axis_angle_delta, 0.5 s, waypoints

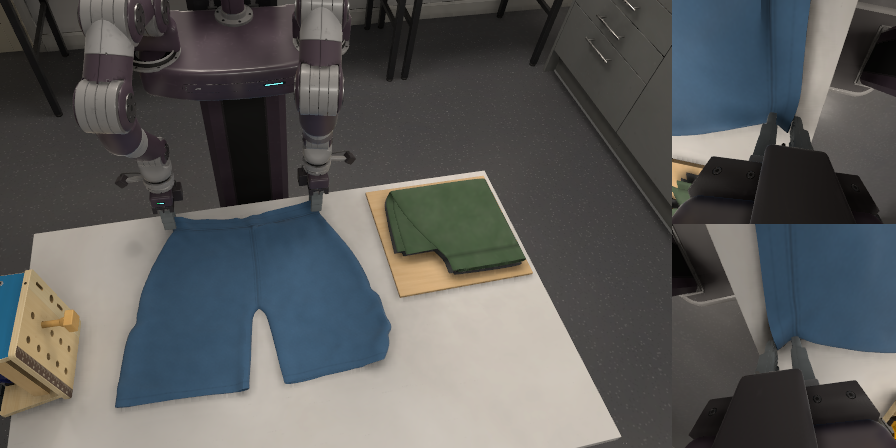R 242 -219 26, 12 -1 -99, 99 0 12, 22. L 235 155 24, 11 -2 -99, -99 -1 -11, 22. Base. Camera 1116 -8 1139, -58 15 -80, 18 98 5

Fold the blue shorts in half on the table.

right position: -0.5 0.0 5.1; rotation: -0.81 0.32 -0.49 0.1
left position: -0.4 0.0 5.0; rotation: 0.08 0.99 -0.11 0.1
base: 0.0 0.0 0.0
